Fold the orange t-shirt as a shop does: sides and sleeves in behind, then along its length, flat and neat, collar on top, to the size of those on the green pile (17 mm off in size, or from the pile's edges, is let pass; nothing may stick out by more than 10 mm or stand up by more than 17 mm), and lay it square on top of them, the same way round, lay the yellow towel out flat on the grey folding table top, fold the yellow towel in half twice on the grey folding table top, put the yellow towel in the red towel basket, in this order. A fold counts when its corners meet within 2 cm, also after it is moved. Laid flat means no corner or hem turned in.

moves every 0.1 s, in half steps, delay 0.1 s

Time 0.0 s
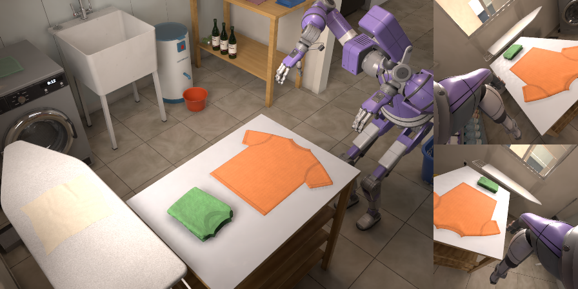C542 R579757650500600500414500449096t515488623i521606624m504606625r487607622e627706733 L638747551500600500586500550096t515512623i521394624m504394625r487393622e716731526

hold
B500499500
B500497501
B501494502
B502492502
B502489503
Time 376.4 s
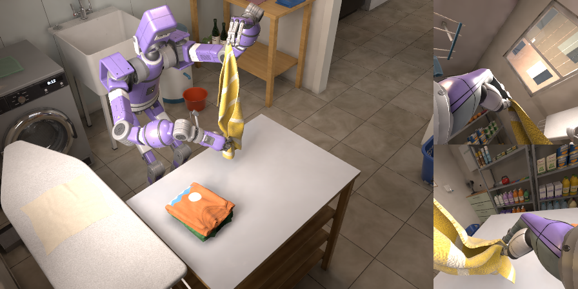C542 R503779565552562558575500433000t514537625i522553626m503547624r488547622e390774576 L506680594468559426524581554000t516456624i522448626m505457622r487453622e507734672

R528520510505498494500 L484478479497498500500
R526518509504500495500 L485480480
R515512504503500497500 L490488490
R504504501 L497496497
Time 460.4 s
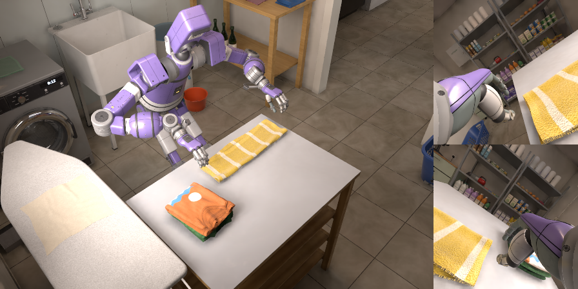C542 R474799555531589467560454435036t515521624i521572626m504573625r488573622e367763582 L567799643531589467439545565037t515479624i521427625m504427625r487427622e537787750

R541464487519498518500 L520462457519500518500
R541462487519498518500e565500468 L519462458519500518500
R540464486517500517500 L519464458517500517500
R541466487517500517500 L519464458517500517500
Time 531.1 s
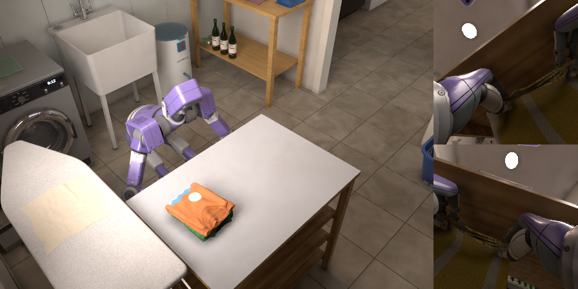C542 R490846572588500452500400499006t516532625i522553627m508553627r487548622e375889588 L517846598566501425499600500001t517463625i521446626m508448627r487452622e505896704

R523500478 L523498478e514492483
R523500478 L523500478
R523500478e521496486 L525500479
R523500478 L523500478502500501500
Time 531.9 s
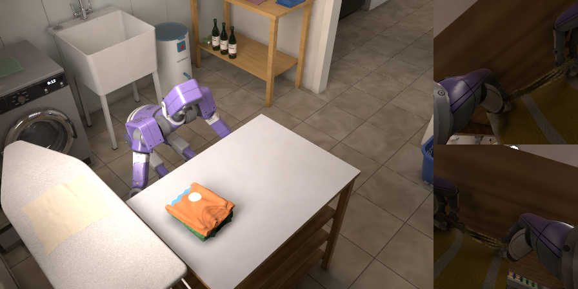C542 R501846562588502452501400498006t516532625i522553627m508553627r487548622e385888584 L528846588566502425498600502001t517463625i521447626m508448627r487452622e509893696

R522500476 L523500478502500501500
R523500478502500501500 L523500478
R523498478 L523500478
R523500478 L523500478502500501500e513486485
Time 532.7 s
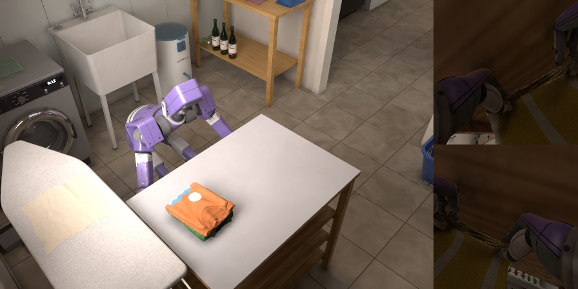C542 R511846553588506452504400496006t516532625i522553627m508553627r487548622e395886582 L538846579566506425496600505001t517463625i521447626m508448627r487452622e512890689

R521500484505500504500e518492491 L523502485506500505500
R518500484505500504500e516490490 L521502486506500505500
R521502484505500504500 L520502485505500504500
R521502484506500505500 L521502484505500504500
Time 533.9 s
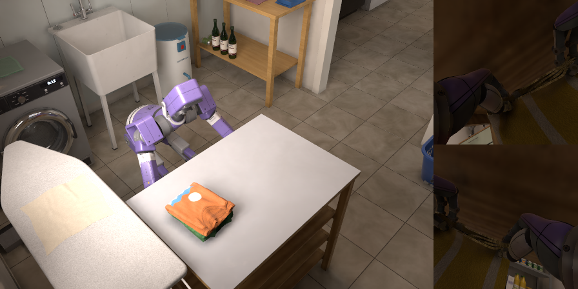C542 R522847544586518453513402486006t516532625i522553626m508553627r487548622e406882579 L550848570565519426487598514001t517463625i521447626m508448627r487452622e515885681

R500500500
hold
Le477518494
Le449536484
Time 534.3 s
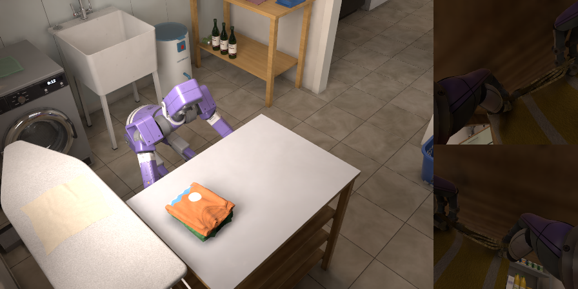C542 R522847544586518453513402486006t516532625i522553626m508553627r487548622e406882579 L550848570565519426487598514001t517463625i521447626m508448627r487452622e515885681

Le434542477
Le430538471
Le430530469
Le431524467
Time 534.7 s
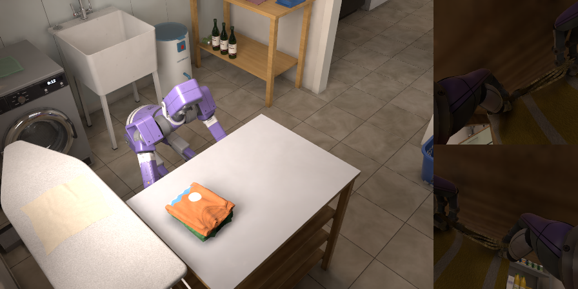C542 R522847544586518453513402486006t516532625i522553626m508553627r487548622e406882579 L550848570565519426487598514001t517463625i521447626m508448627r487452622e503893677

Le437516469
Le461508481
hold
L502500501
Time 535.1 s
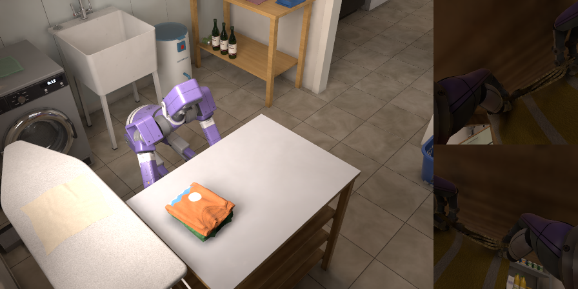C542 R522847544586518453513402486006t516532625i522553626m508553627r487548622e406882579 L550848570565519426487598514001t517463625i521447626m508448627r487452622e491896671

hold
hold
hold
hold
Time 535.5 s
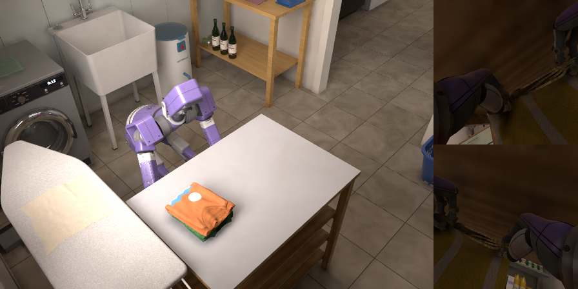C542 R522847544586518453513402486006t516532625i522553626m508553627r487548622e406882579 L550848570565519426487598514001t517463625i521447626m508448627r487452622e490897671

hold
hold
hold
hold
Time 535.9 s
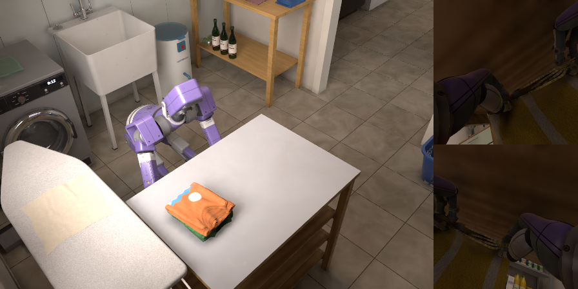C542 R522847544586518453513402486006t516532625i522553626m508553627r487548622e406882579 L550848570565519426487598514001t517463625i521447626m508448627r487452622e490897671

hold
hold
hold
R508502494505500504500 L508502494505500504500
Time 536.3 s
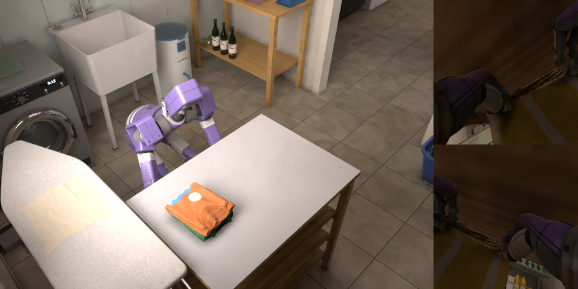C542 R522847544586518453513402486006t516532625i522553626m508553627r487548622e406882579 L550848570565519426487598514001t517463625i521447626m508448627r487452622e491896671

R516506487510500510500 L516506487509500508500
R520508485511500512500 L521508486511500512500
R519508487511500509500 L519508487511500512500
R520506488511500509500 L519506487512500510500
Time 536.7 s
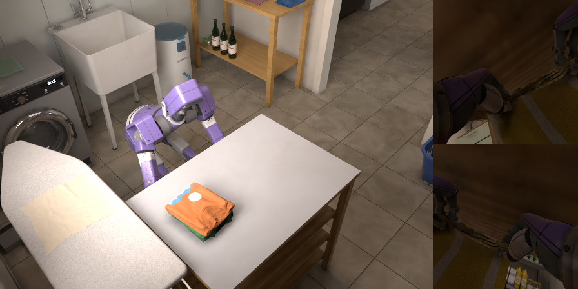C542 R525849542585525454518404481006t516532625i522553626m508553627r487548622e407879576 L553849568564526427482596519001t517463625i521447626m508448627r487452622e497894672

R520508485511500512500t504540481 L519508487512500510500
R518508484511500512500 L521508486512500510500
R519508487511500512500 L520508485510500510500
R517510488511500512500 L519508487510500510500
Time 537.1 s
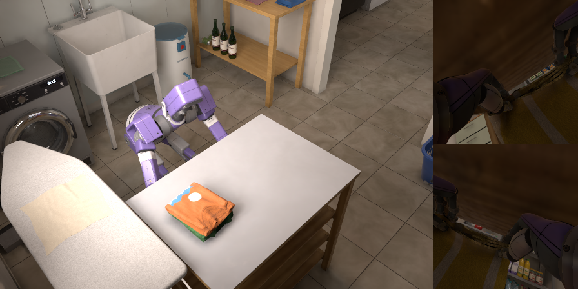C542 R530851539583536457526408472006t516531625i522552626m508552627r487548622e410874573 L557851565561539431474592528001t517463625i521447626m508448627r487453622e505889671

R516512487511500512500 L516512487512500510500
R516512487512500510500 L516512490514500511500
R516512487512500510500 L516512490511500512500
R516514490511500512500 L517512488511500512500
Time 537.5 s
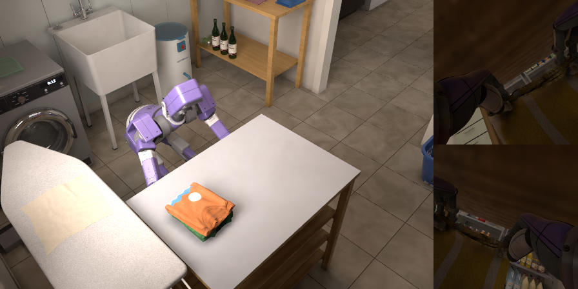C542 R533854536579547461533413464006t516531625i522552626m508552626r487548622e413868570 L561854562557550435466587536001t517463625i521447626m508448627r487453622e510884670

R516512490511500512500 L517514488512500510500
R516512490511500512500 L516512490512500510500
R514512489511500512500 L514512489511500512500
R509506492
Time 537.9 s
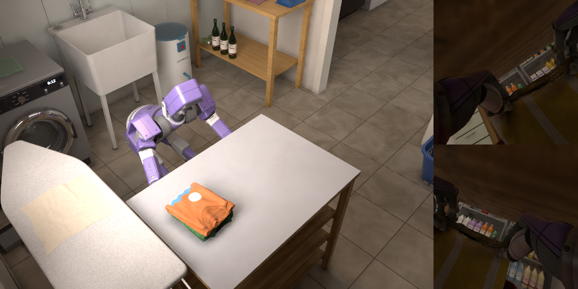C542 R537858534575556465541419457006t516531625i522552626m508552626r487548622e416863568 L564858560553560440459580544001t517463625i521447626m508448627r487453621e514880668

R503502497503500503500 L504502498
R500500500
hold
hold
hold
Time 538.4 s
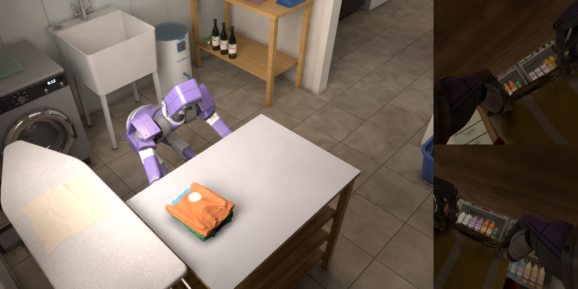C542 R538858533574559467542421455006t516531625i522552626m508552626r487548622e417860567 L565858559552561440458579545001t517464625i521447626m508448627r487453621e515878667

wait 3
R505502494502500501500 L505502494503500503500
R512504489503500503500 L512504489505500504500
R517506486505500504500e517480498 L514506486505500504500
R515506484503500505500 L514506486503502503500
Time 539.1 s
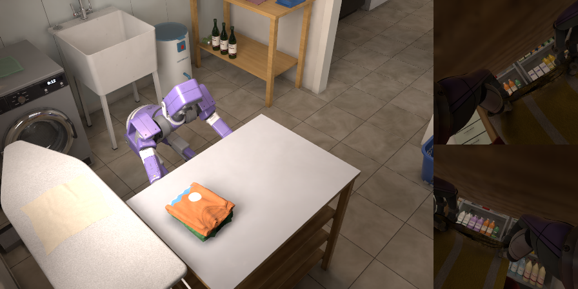C542 R539859532573560468543423454006t516531625i522552626m508552626r487548622e419859568 L567859558551564442456577546001t517464625i521447626m508448627r487453621e515876665

R514506486505500504500 L515506484503500503500
R514506486505500504500 L517504486505500504500
R514508486505500504500 L514506486505500504500
R514506486503500505500 L514506486505500504500
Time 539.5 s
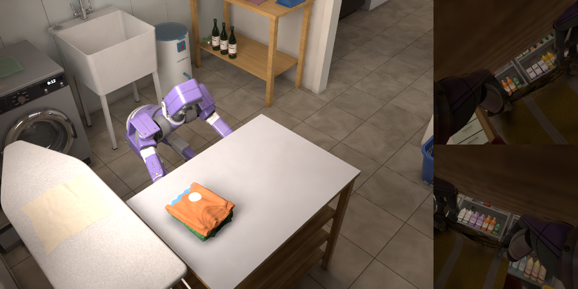C542 R542861528571563469545425451006t516531625i522552626m508552626r487548622e423856568 L570861555549567443455575549001t517464625i521447626m508448627r487453621e516873662

R514506486503500505500 L514506486505500504500
R514504486505500504500 L516504487505500504500
R517504486503500503500 L517506486505500504500
R514506486503500503500 L514506486503500503500
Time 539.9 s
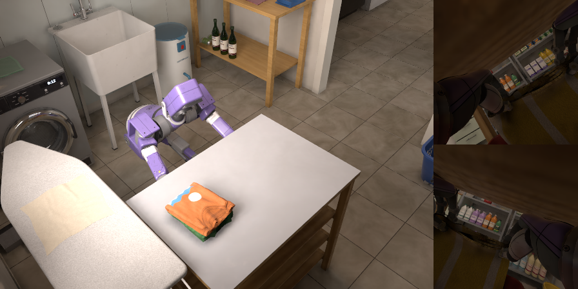C542 R546862525569566472548428449006t516531625i522552626m508552626r487548622e427852568 L573862552547570446453572551001t517464626i521447626m508448627r487453621e517869659

L508504491
R501500498
hold
hold
